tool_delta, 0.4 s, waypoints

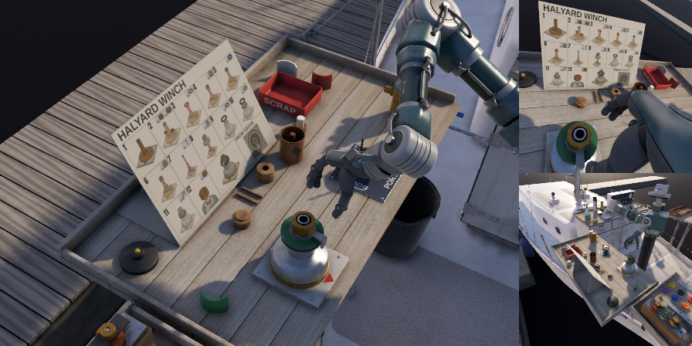R 138 872 804, -32 94 -14, -43 -1 90, 70, tips 15 4 124, 24 89 126, 7 89 125, -10 41 65, -22 40 58. Base. Camera 1094, 1 71 71, 100 -1 0

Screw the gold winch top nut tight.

R489492459502530499501t500500500i500500500m500500500r500499501l500499501 B500500500
